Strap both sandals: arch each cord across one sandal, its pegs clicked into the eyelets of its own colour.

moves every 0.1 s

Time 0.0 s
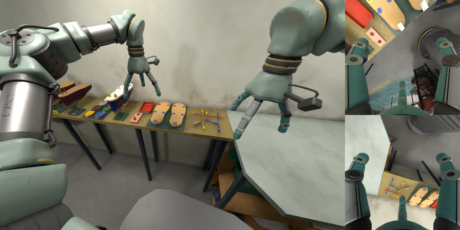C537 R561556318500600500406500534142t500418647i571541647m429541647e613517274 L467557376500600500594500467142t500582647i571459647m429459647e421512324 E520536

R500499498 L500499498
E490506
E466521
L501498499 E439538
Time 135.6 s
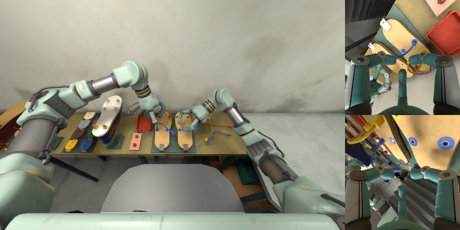C549 R515621334425556463556523421037t500474632i523513632m477513633e591610297 L484610339526596488407528524029t500523632i519489632m480489633e406565314 E500549

R514504498501501501500 L520493489488483499500e514499507
R512504498 L521495488488483498500e512498506
R509503498500501501500 L517496490491486499500e508498504
L510497494495492499500e507501503
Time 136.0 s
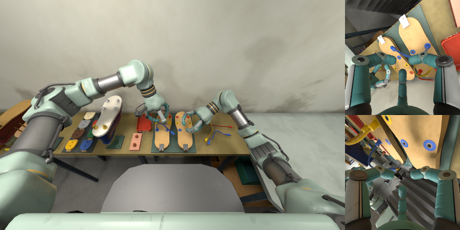C549 R520622333424555465555524420037t500474632i523513632m477513633e594611294 L491608335530593481405531501029t500523632i519489632m480489633e410564316 E500549

Le503502501
R500499499
L499499499500500500500
hold
hold
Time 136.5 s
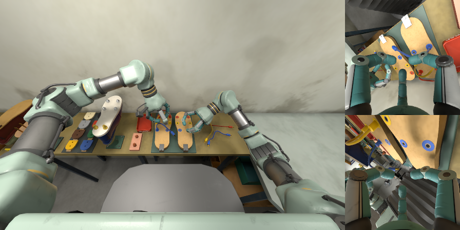C549 R520623333424555465555524420037t500474632i523513632m477513633e594611294 L492608335530593480405531500029t500523632i519489632m480489633e411564316 E500549

hold
R499499498
hold
hold
R500499499
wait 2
L508501491495495499500
L516503485490490499500
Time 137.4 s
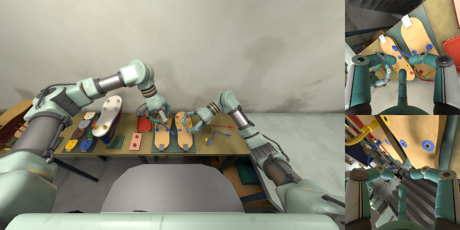C549 R520623333424555465555524420037t500474632i523513632m477513633e594611294 L492608335531593479405531498029t500523632i519489632m480489633e411564317 E500549

L521506481486486499500
L520508482485485499500
L516513486485486499500
L512518491487487498500
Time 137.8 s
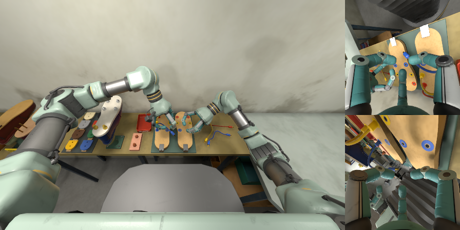C549 R520623333424555465555524420037t500474632i523513632m477513633e594611294 L500612328537588469408530475029t500523632i519489632m480489633e414567317 E500549

L506522497491492499500
L501523501496496499500
L499523504
L498521505
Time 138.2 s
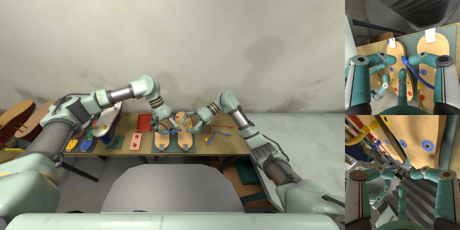C549 R520623333424555465555524420037t500474632i523513632m477513633e594611294 L501620328540584465410529466029t500523632i519489632m480489633e415574316 E500549

L499514503
hold
hold
hold
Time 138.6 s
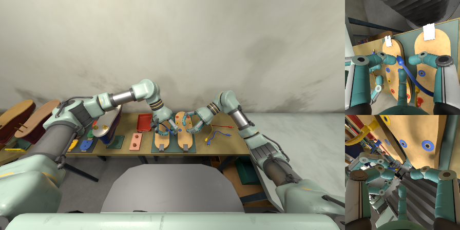C549 R520623333424555465555524420037t500474632i523513632m477513633e594611294 L501624329541584465410529466029t500523632i519489632m480489633e416576316 E500549

L504502496500500501500t500495500i497502500m504502500
L507505494499500502500t500494500i496502500
Lm505502500
L503501497t500496500i496502500m505502500
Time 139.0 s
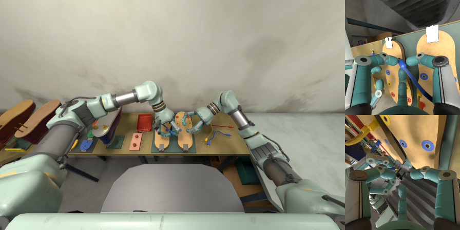C549 R520623333424555465555524420037t500474632i523513632m477513633e594611294 L503626328539585464410527466020t500517632i516491632m484491633e417577316 E500549

Li496502501m504503500
Lt500497501m504503500
L499499499t500496500i496502500m504503500
Lt500496500i495503500m505502500
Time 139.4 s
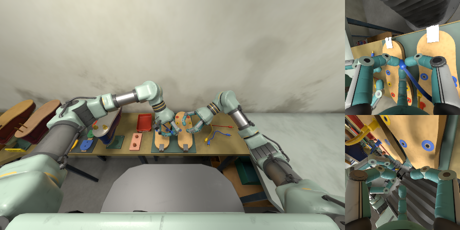C549 R520623333424555465555524420037t500474632i523513632m477513633e594611294 L503626328539585464410527466012t500513633i513492633m488494633e418577316 E500549

Lt500500499i498502500m501500500
Lt500495496i492505493m509505493
Lt500489491i484509485m516509485
Lt500484488i479512479m521512479
